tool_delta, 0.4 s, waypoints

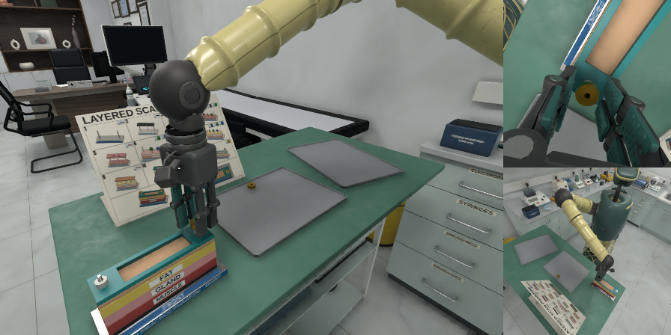R -108 298 393, -1 100 0, -85 -1 53, 34. Camera 431, -1 44 90, 100 2 0

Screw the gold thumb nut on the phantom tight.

R501500501501500398500
